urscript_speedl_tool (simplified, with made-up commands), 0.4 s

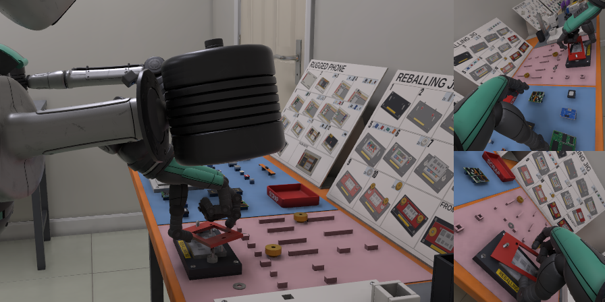R -26 299 777, 21 97 -8, 89 -16 42, 35, tips 15 12 111, 15 82 112, 6 43 74, -10 40 66, -22 39 59. L -66 245 1072, 7 96 -29, -79 23 57, 96, tips 15 12 123, 21 -106 124, 4 -106 125, -13 -107 122, -28 -104 102. Base. Camera 335, 0 21 98, 100 0 0

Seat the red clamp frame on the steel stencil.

right: speedl(in_tool([-0.001, -0.001, 0.015, 0.00, 0.00, 0.00]), a=5)
right: rq_move(160)
right: set_thumb([0.000, 0.000, 0.000])
right: set_index([0.000, 0.000, 0.000])
right: set_middle([0.000, 0.000, 0.000])
right: set_ring([0.000, 0.000, 0.000])
right: set_little([0.000, 0.000, 0.000])
left: speedl(in_tool([0.000, 0.000, 0.000, 0.00, 0.00, 0.00]), a=5)
left: rq_move(0)
left: set_thumb([0.000, 0.000, 0.000])
left: set_index([0.000, 0.000, 0.000])
left: set_middle([0.000, 0.000, 0.000])
left: set_ring([0.000, 0.000, 0.000])
left: set_little([0.000, 0.000, 0.000])
set_base([0.000, 0.000, 0.000])
